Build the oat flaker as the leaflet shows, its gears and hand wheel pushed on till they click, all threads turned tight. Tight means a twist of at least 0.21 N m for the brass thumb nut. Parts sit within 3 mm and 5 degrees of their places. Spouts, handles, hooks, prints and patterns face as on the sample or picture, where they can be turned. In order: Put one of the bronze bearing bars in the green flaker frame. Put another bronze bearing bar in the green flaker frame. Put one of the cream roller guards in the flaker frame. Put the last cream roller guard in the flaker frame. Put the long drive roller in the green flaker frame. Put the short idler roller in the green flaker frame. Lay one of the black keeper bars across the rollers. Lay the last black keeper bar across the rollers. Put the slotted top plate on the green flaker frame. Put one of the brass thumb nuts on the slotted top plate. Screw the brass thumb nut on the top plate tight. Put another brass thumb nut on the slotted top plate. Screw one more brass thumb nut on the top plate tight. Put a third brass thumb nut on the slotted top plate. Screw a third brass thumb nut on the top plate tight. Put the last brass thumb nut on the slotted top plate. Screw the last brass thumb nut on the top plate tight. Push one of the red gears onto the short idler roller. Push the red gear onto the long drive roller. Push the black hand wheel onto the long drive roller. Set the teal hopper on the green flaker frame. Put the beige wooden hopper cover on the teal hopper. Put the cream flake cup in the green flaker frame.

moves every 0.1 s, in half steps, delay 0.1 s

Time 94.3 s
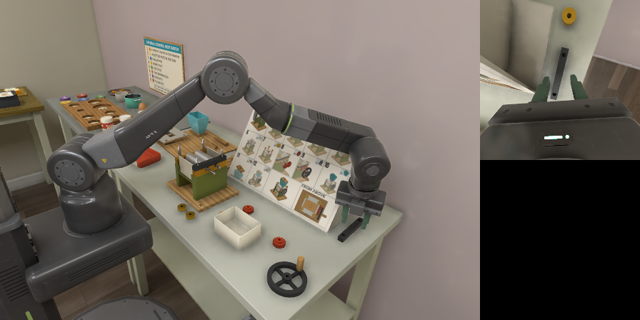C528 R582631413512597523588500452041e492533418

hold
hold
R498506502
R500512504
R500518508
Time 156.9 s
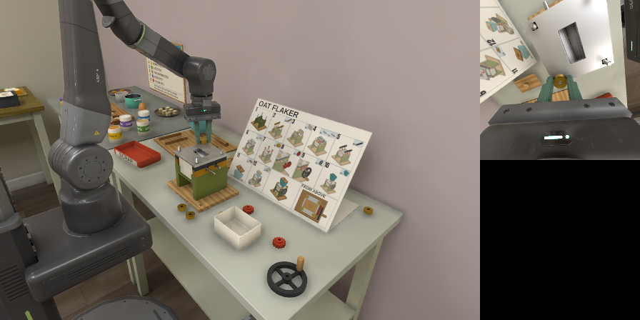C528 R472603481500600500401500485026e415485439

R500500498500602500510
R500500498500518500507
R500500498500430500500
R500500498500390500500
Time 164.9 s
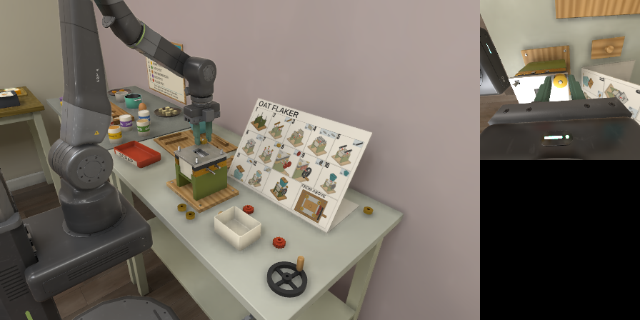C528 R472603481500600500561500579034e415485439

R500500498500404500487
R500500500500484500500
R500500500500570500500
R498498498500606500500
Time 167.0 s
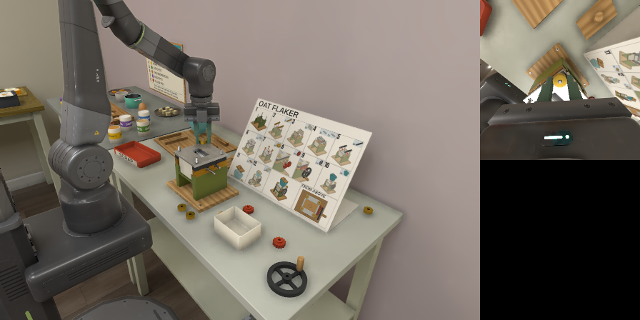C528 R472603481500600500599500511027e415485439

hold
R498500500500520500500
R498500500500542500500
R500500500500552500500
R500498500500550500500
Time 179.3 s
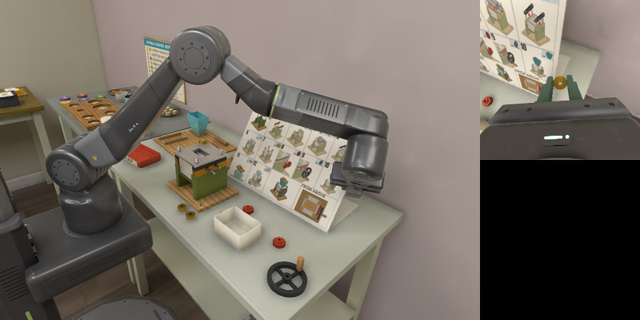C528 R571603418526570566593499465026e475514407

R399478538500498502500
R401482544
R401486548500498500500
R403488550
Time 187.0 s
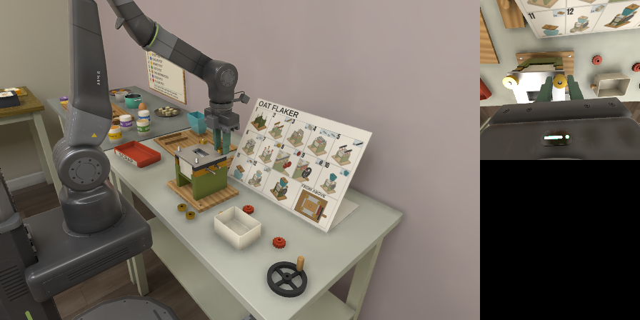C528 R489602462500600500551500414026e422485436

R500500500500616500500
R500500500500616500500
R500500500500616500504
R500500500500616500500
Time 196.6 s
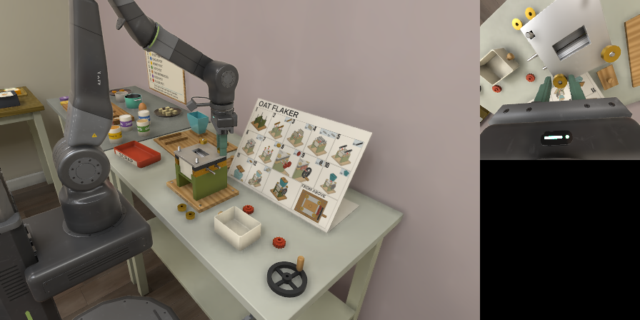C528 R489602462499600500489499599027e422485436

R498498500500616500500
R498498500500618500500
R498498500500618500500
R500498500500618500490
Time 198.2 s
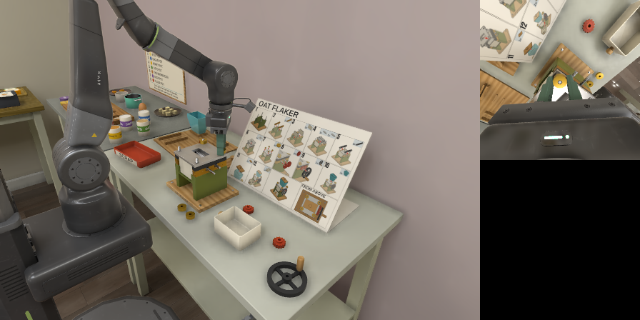C528 R488603462500600500468500405026e422485436

R502498498500618500500
R502498498500618500500
R500498498500618500500
R500498498500618500500
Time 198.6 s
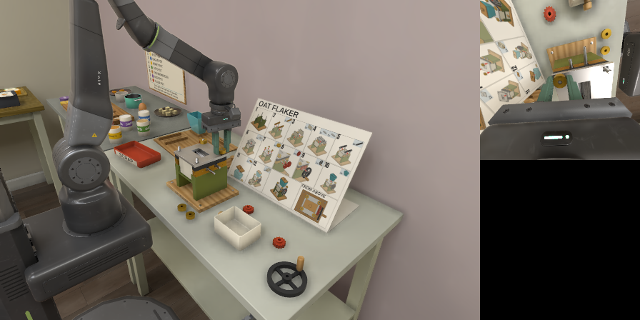C528 R489603462500600500406500466026e422485436

R500498498500616500500
R500498498500616500500
R500498498500602500510
R500498498500518500507
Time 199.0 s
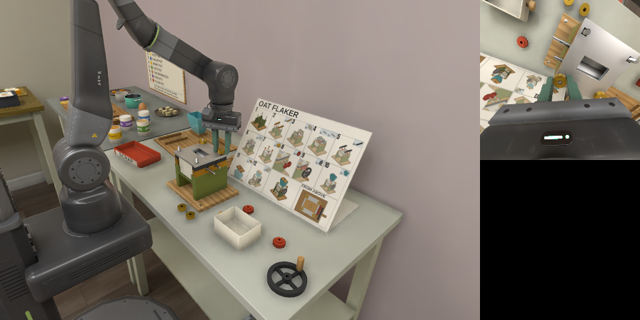C528 R489603462500600500414500551026e422485436

R500498498500430500500
R500498498500390500500
R500498498500380500500
R498500498500380500500
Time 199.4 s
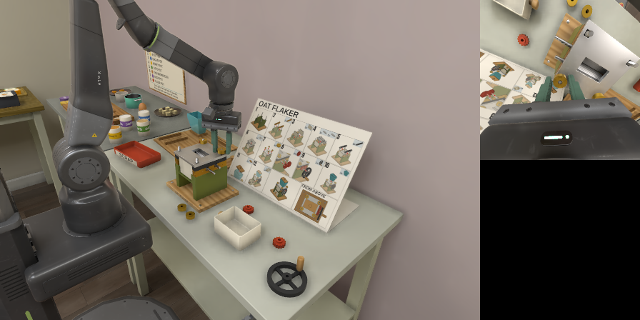C528 R489603462500600500400500504033e422485436

R498500500500382500500
R498498500500382500500
R498498500500384500500
R498500500500384500500
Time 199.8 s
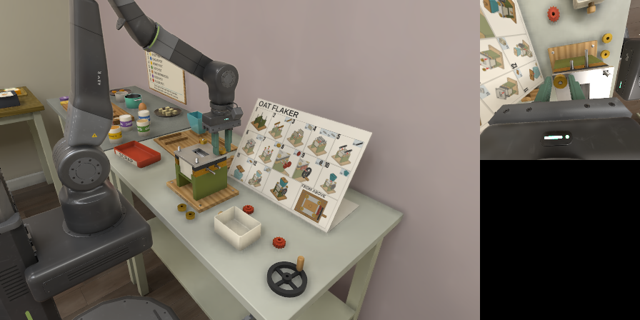C528 R489602462500600500435500424033e422485436

R500500500500382500500
R500500500500382500500
R498500500500384500500
R498500498500384500500
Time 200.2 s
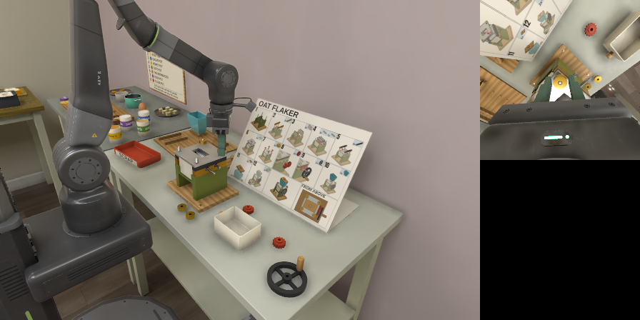C528 R489603462500600500519500402033e422485436

R498498498500382500500
R498498500500382500500
R498498500500384500500
R500500500500384500500
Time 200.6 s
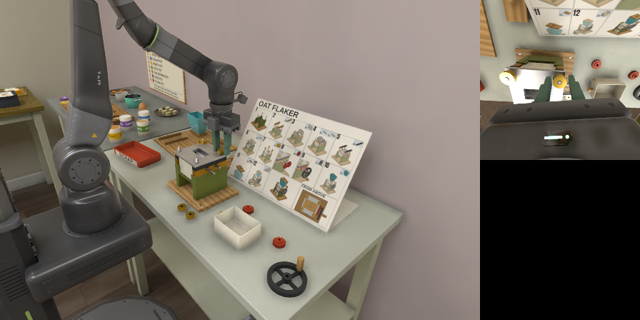C528 R489603462500600500588500453033e422485436

R500500500500382500500
R500500500500382500500
R498498500500382500500
R498498500500384500500
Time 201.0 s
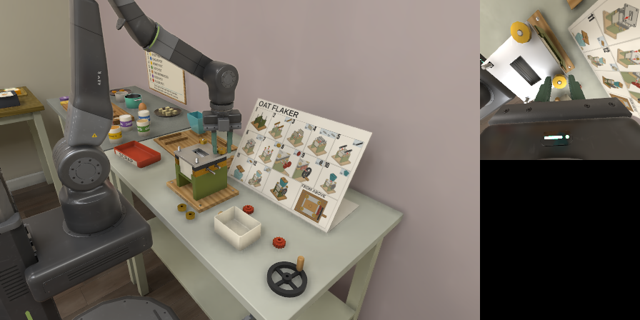C528 R489603462500600500592500540033e422485436

R498498500500384500500
R498500498502382500500
R498500498502382500500
R500500500500384498500
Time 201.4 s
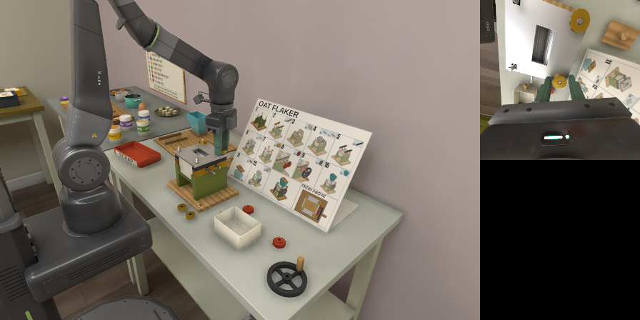C528 R489603462499600500526500597033e422485436

R500498500500392498500
R498498500500432500500
R498500500500476500500
hold
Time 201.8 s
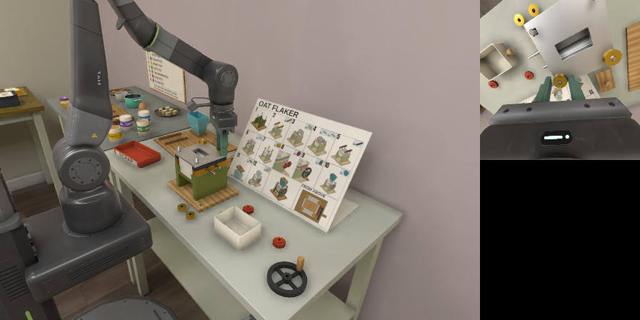C528 R489602462500600500463500593033e422485436

hold
R498498498500550500488
R498498498500600500500
R500500500500616500500
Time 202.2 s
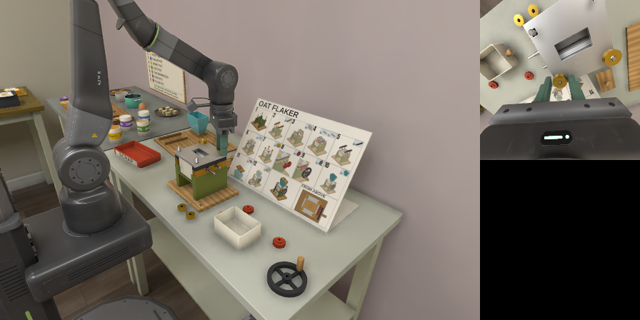C528 R489603462500600500488500599033e422485436

R500500500500618500500
R500500500500618500500
R500500500500616500492
R500500500500616500500
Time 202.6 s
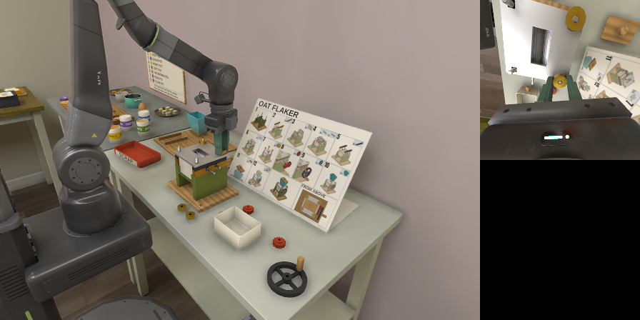C528 R489603462500600500570500571026e422485436

R500500500500618500500
R500500500500618500504
R500500500500618500500
R500500500500618500500
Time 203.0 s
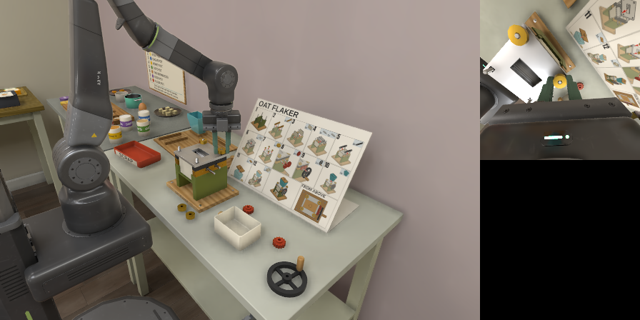C528 R489603462500600500599500489025e422485436

R500500500500616500500
R500500500500616500500
R500500500500618500500
R502500500500618500500
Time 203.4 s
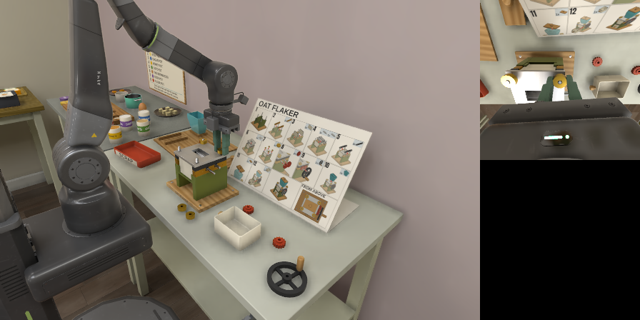C528 R489603462500600500554500416025e422485436

R502500500500616500500
R502500500500616500500
R502500500500618500500
R502500500500618500500
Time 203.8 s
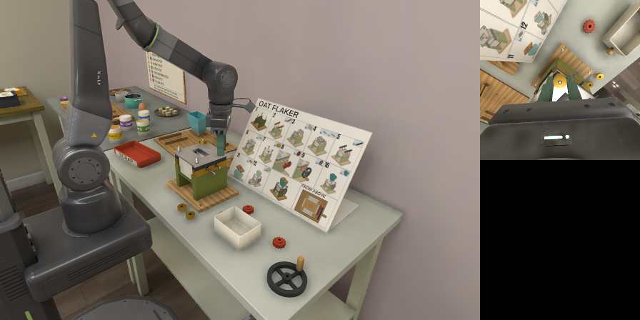C528 R489603462500600500468500405025e422485436

R500500498500618500500
R500500498500618500500
R500500498500616500500
R500500498500616500500
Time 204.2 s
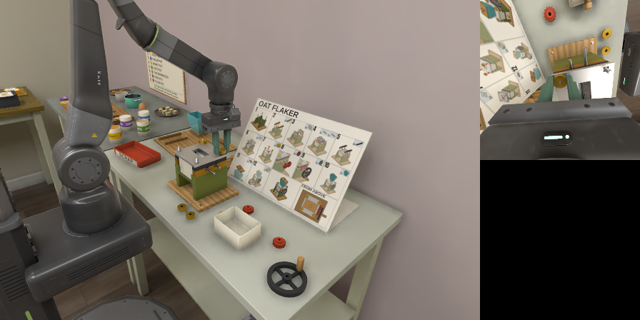C528 R489603462500600500406500466025e422485436

R500500498500618500500
R500500498500618500500
R500498498500600500510
R500498498500518500508
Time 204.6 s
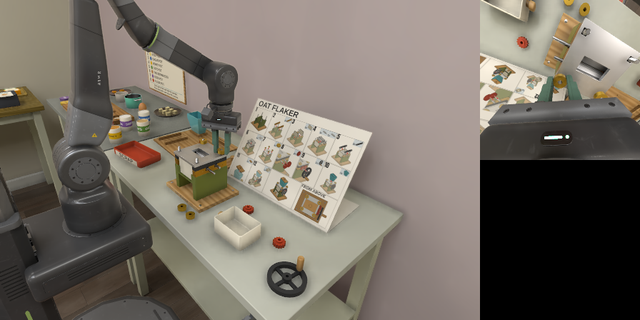C528 R489603462500600500414500551025e422485436

R500498498500430500500
R500498498500390500500
R498500500500382500500
R498500500500382500500
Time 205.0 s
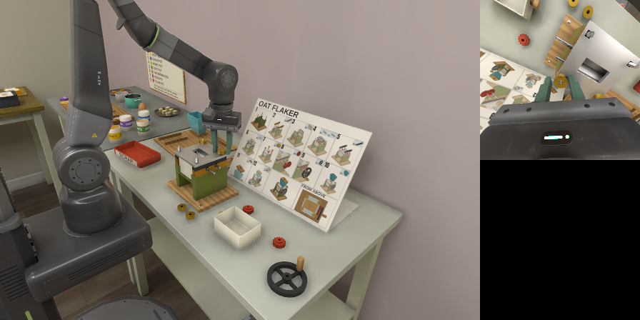C528 R489603462500600500400500504033e422485436

R498500500500382500500
R498500500500382500500
R498498500500382500500
R500498500500384500500
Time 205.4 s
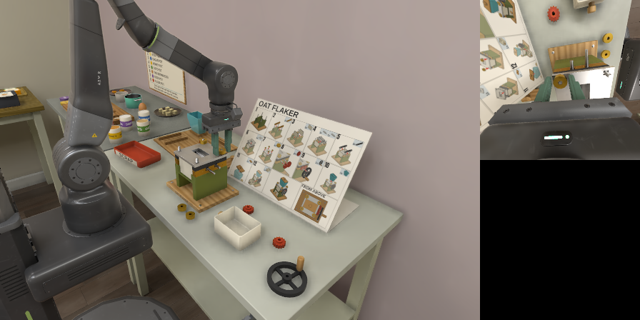C528 R489603462500600500435500424033e422485436

R500500500500384500500
R498500498498382500500
R498500498498382500500
R498498500500384500500
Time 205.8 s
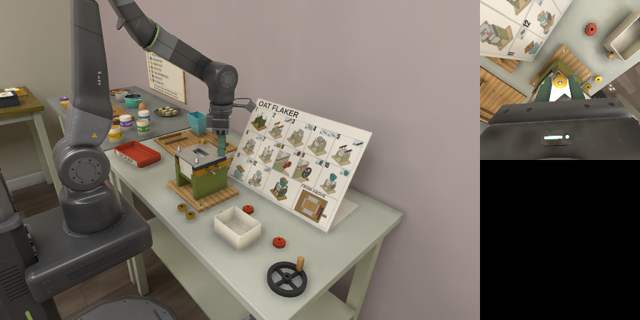C528 R489603462500600500519500402033e422485436

R500498500500384500500
R500500500500382500500
R498500500500382500500
R498498500500384500500
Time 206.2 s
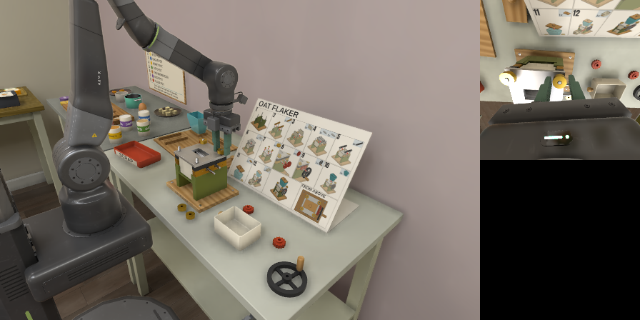C528 R489603462500600500589500454033e422485436

R498498500500384500500
R500500500500382500500
R500500498500382500500
R498500498500382500500
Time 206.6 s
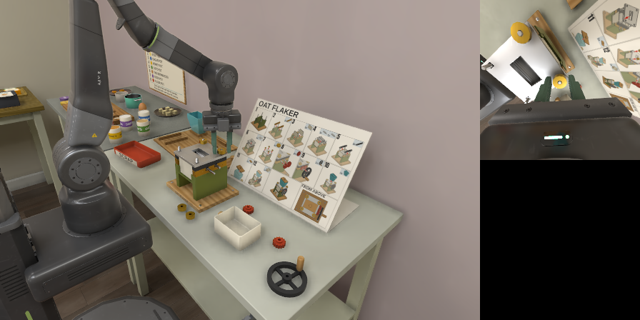C528 R489603462500600500592500540033e422485436

R498500500500384500500
R498498500500384500500
R498498500500382500500
R498500500500382500500
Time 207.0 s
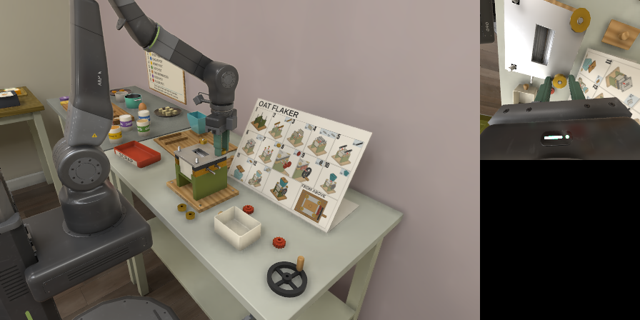C528 R489603462499600500526500597033e422485436

R500500500500400500488
R500500500502482500500
R498498500502570500500
R498498498500610500500
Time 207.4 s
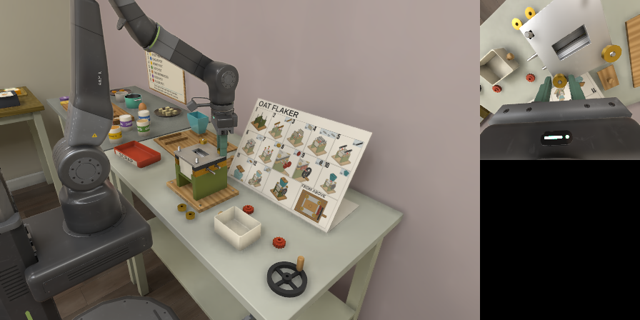C528 R489603462499600500489500599028e422485436

R498498500500618500500
R498498500500618500500
R500498500500618500491
R500498500500616500500
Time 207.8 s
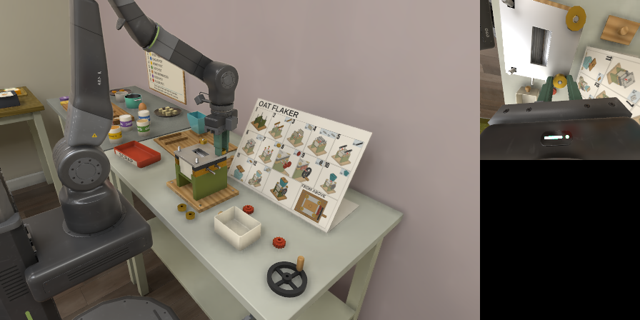C528 R489603462500600501570500571026e422485436

R500498500500616500500
R500498500500618500500
R500498500500618500500
R500498500500618500500
